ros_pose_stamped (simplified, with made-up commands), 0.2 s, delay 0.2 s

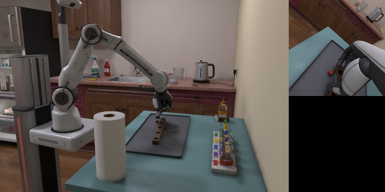R 465 337 37, 0 0 -100, -23 97 0, 11, tips 24 43 154, 25 90 157, 9 62 105, -14 57 94, -30 55 85. Base. Camera 938 -971 486, -39 89 -22, 92 40 0
pose: {position: {x: 0.4650, y: 0.3370, z: 0.0366}, orientation: {x: -0.118, y: 0.993, z: -0.001, w: 0.002}}
gripper: {position: 0.0114}
thumb: {thumb_x: 0.0243, thumb_y: 0.0433, thumb_z: 0.1542}
index: {index_x: 0.0249, index_y: 0.0902, index_z: 0.1569}
middle: {middle_x: 0.0089, middle_y: 0.0619, middle_z: 0.1049}
ring: {ring_x: -0.0140, ring_y: 0.0575, ring_z: 0.0937}
little: {little_x: -0.0304, little_y: 0.0554, little_z: 0.0847}
base: {forward: 0.0000, left: 0.0000, turn_left: 0.000}

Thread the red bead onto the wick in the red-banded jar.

pose: {position: {x: 0.4589, y: 0.3357, z: 0.0034}, orientation: {x: -0.117, y: 0.993, z: 0.000, w: 0.001}}
gripper: {position: 0.0072}
thumb: {thumb_x: 0.0243, thumb_y: 0.0468, thumb_z: 0.1552}
index: {index_x: 0.0249, index_y: 0.0857, index_z: 0.1569}
middle: {middle_x: 0.0089, middle_y: 0.0620, middle_z: 0.1052}
ring: {ring_x: -0.0142, ring_y: 0.0575, ring_z: 0.0935}
little: {little_x: -0.0299, little_y: 0.0555, little_z: 0.0841}
base: {forward: -0.0001, left: 0.0001, turn_left: 0.000}
